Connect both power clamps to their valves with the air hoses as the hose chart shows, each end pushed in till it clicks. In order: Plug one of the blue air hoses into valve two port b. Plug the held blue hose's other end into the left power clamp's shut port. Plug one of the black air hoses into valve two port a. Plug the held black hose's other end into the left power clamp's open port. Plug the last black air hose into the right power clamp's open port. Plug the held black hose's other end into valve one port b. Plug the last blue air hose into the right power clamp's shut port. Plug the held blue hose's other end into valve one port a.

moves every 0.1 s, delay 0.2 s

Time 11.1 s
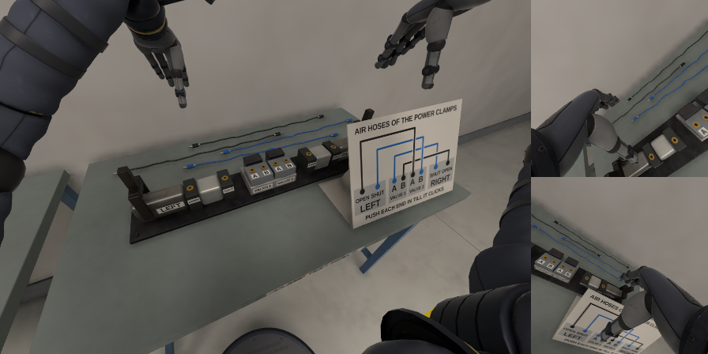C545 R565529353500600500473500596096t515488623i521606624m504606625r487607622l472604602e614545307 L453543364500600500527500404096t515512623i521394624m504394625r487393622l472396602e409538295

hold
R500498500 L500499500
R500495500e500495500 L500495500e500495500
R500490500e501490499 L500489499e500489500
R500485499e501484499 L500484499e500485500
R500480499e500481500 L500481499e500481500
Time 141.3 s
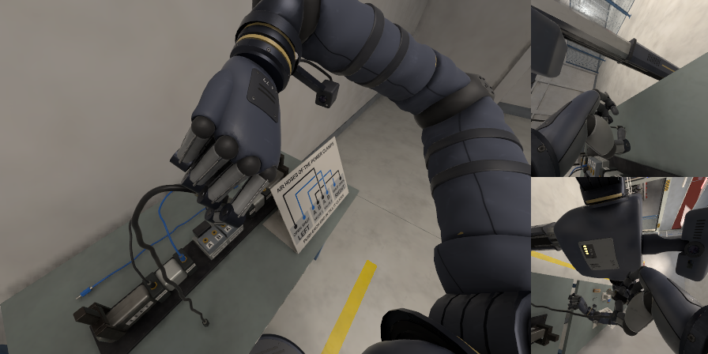C545 R484540284434572477526493404002t517534606i519558608m507545563r490543556l478541551e576535329 L415646237525589537406514531016t517475606i517431607m507456574r490460566l479461559e365530211

R501516532508509504500
R502518537509510505500
R503519539509511506500
R504520540509511506500
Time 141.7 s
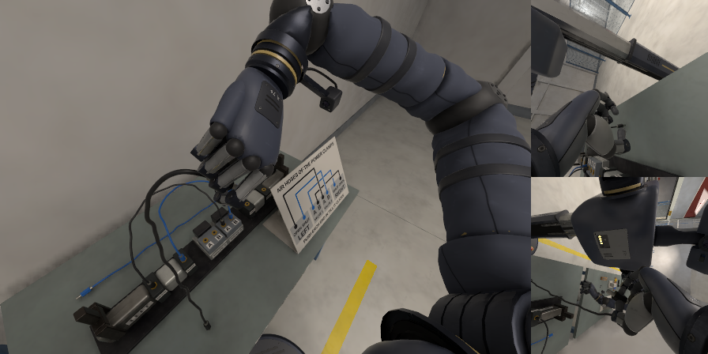C545 R483546297428569493515505401002t517534606i519558608m507545563r490543556l478541551e584538327 L415646237525589537406514531016t517475606i517431607m507456574r490460566l479461559e365530211

R505520540509510507500
R506520540508510508500
R506520539507510509500
R506520537506510509500t503515491
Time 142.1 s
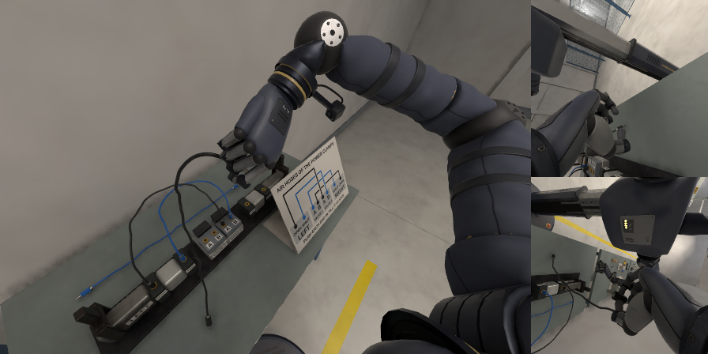C545 R485556318421559515496519402002t517534606i519558608m507545563r490543556l478541551e593545323 L415646237525589537406514531016t517475606i517431607m507456574r490460566l479461559e365530211

R505520535505511510500
R503521534504511511500 L500501500
R502521532503512512500
R500522531502514513500 L501503502500500499500
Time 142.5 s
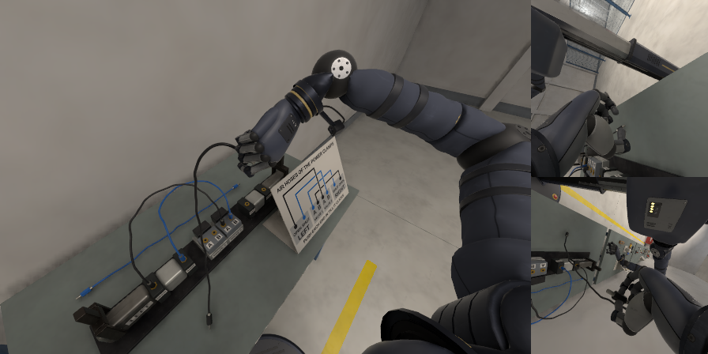C545 R487563332417547529479523405002t518534606i519558608m507545563r490543556l478541551e601553319 L415646237525589537406514531016t517475606i517431607m507456574r490460566l479461559e365531211

R498523530501516513500e513515488 L504507505500499496500
R497523529500517512500 L506510508500499494500
R495524528500519512500 L508512510499499493500
R494526527499520511500 L510513512499499493500
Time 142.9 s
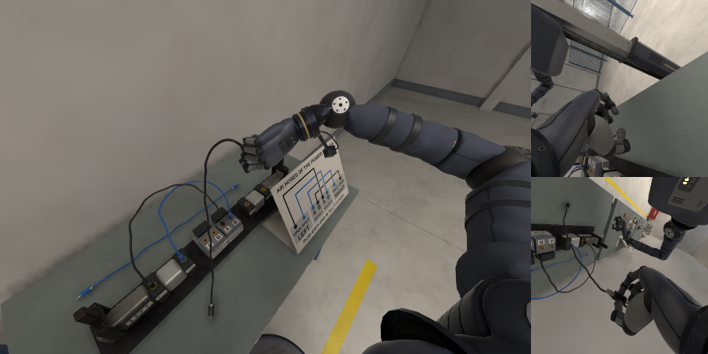C545 R486574348420529552451517415002t518534606i519558608m507545563r490543556l478541551e606561314 L417650240530588537407520530016t517475606i517431607m507456574r490460566l479461559e364536209

R494527526497520510500 L511512514498499493500
R496526525497519509500 L512509517497499495500
R498526523498517507500 L512506518496499496500
R501524522499514504500 L513504519495500497500
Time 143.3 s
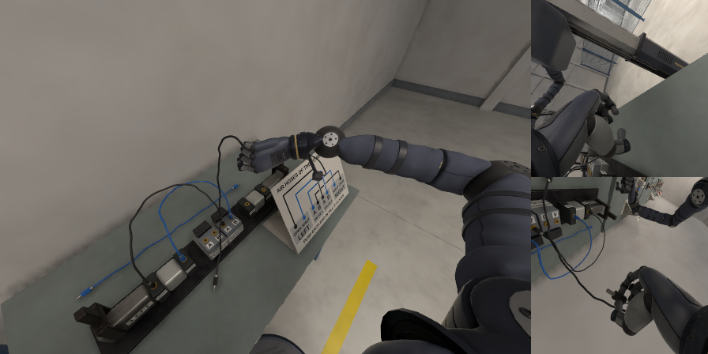C545 R485584359432522570429507430002t518534606i519558608m507545563r490543556l478541551e607567313 L421654245537586535408529528016t517475606i517431607m507456574r490460566l479461559e364550204

R503520521500512502500 L514503520494500499500
R503517520500510500500 L515502522493500501500
R504514520501509498500 L516501524492500502500
R505513519501510498500 L518502525491500503500
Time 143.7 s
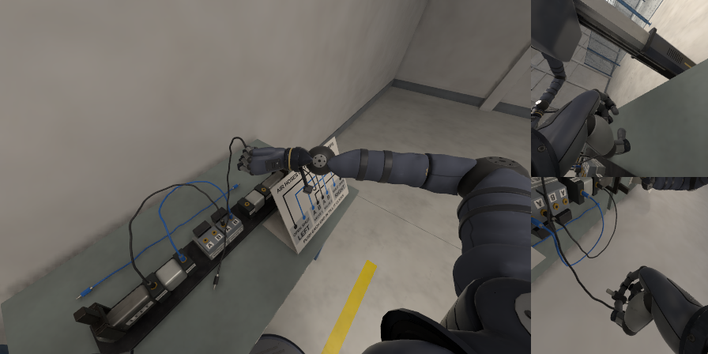C545 R486594370447520583416504446002t518534606i519558608m507545563r490543556l478541551e604563316 L428656255539588526409533525016t517475606i517431607m507456574r490460566l479461559e366565199

R506512519501512499500 L520502526490500504500
R505512517501516499500 L522503527490500506500
R504511516502520499500 L523503527490501507500
R504510515502524499500e470487516 L524504526490501508500
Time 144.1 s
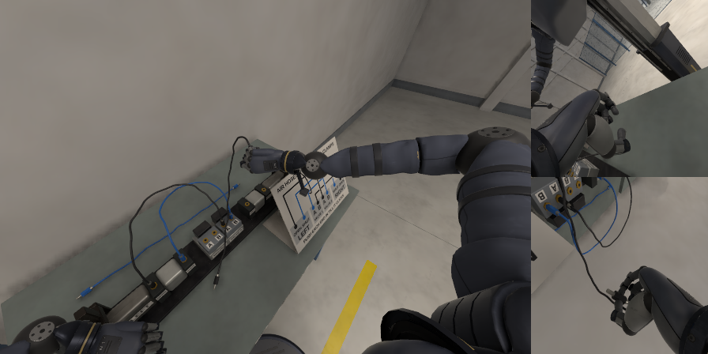C545 R489599377462519591408506460002t518534606i519558608m507545563r490543556l478541551e597550322 L436657265534593514407530521016t517475606i517431607m507456574r490460566l479461559e370583203

R502511513501528499500e466496517 L524506526491500510500
R501512511501529498500 L525507525491499511500
R500512510501529498500 L525508523491499512500
R499512512501530499500 L524510521492499512500
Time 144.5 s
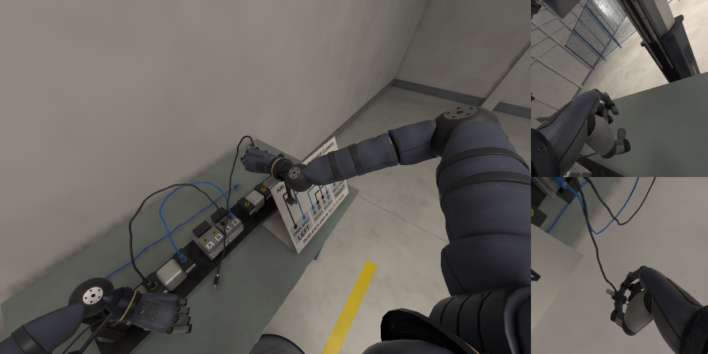C545 R492604385506517598401509504002t518534606i519558607m507545563r490543556l478541551e583548329 L447660277518598499403518517016t517475606i517431607m507456574r490460566l479461559e376599217

R500514514501530499500e452517512 L522512518493499511500
R502514515502528500500e455519508 L520514514494499510500
R504512514503524501500e464520504 L518518510495500509500
R504509510502517501500e474515502 L513515506497500506500
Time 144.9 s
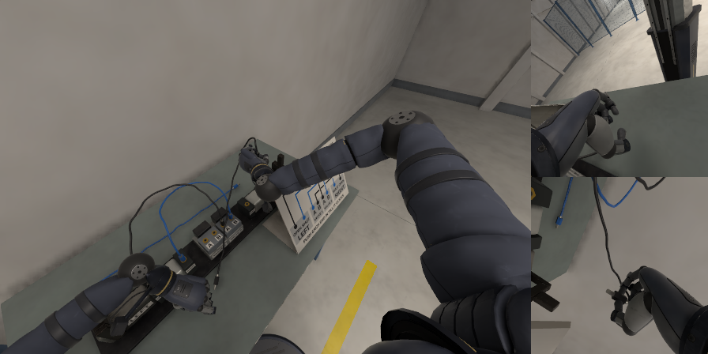C545 R494608390542514590409510541002t518534606i519558607m507545563r490543556l478541551e563554333 L455665283503599489401505515016t517475606i517431607m507456574r490460566l479461559e385609232

R501504504501508501500e488509500 L506507502
R500501500e497503500 L501501499500500501500
Re499500500
R499501499
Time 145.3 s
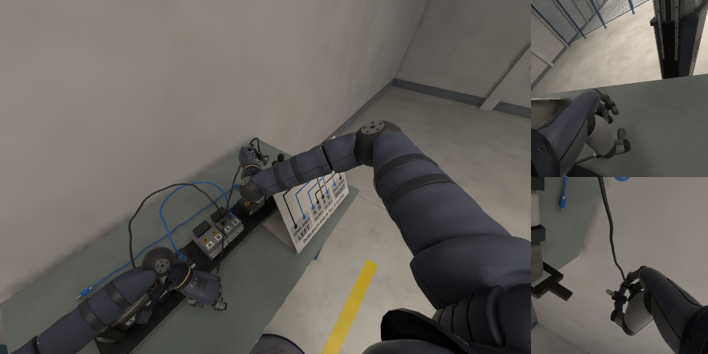C545 R496611393556513582417508555002t518534606i519558607m507545563r490543556l478541551e557558334 L458669284497599486401499515016t517475606i517431607m507456574r490460566l479461559e389611236

hold
hold
R499501500
hold
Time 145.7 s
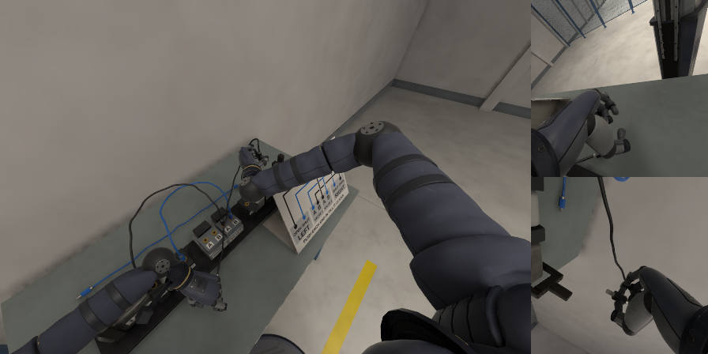C545 R496611393555513582417508555002t518534606i519558607m507545563r490543556l478541551e557558334 L458669284497599486401500515016t517475606i517431607m507456574r490460566l479461559e389612236

hold
hold
hold
hold
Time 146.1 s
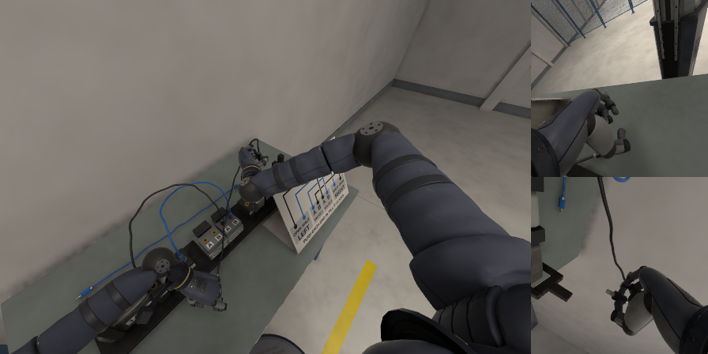C545 R496611393555513582417508555002t518534606i519558607m507545563r490543556l478541551e557558334 L458669284497599486401500515016t517475606i517431607m507456574r490460566l479461559e389612236

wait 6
Rt503516491i502486492
hold
hold
hold
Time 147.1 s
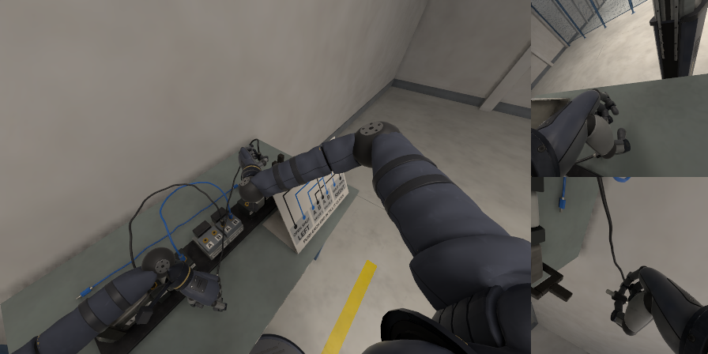C545 R496611393555513582417508555002t519534606i519558607m507545563r490543556l478541551e557558334 L458669284497599486401500515016t517475606i517431607m507456574r490460566l479461559e389612236

hold
hold
hold
hold
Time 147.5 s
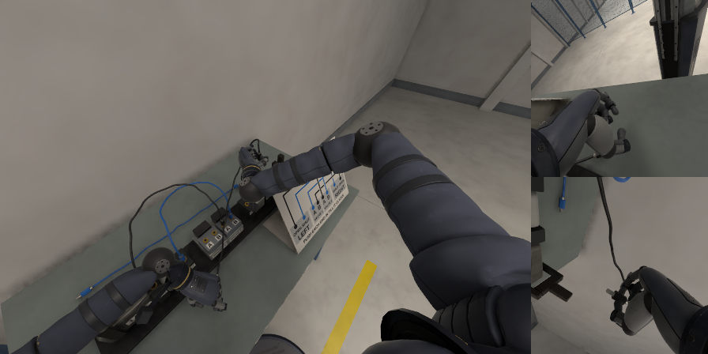C545 R496611393555513582417508555002t519534606i519558607m507545563r490543556l478541551e557558334 L458669284497599486401500515016t517475606i517431607m507456574r490460566l479461559e389612236

hold
hold
hold
hold
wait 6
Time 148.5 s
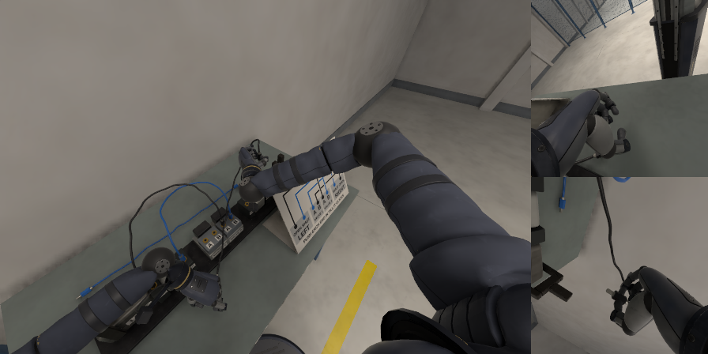C545 R496611393555513582417508555002t519534606i519558607m507545563r490543556l478541551e557558334 L458669284497599486401500515016t517475606i517431607m507456574r490460566l479461559e389612236

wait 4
R498503500500501500500 L500500503500499500500
R496507500500502501500 L500500507500499501500
R494512500500502501500 L499500511500499502500
R493514500500502501500 L499500513500498503500
R493516500501502501500 L499500515500497504500
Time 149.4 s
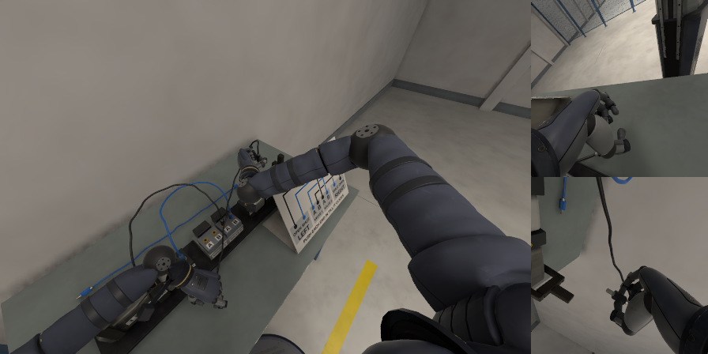C545 R494614393557514581418507557002t519534606i519558607m507545563r490543556l478541551e554561334 L458669287496599486401498514016t517475606i517431607m507456574r490460566l479461559e390612238

R494518500501503501500 L499500515501498504500
R495520499501502501500 L499499516501498504500
R496520499501502501500 L499500517501497504500
R499521500501502501500e490514496 L499500517500497504500
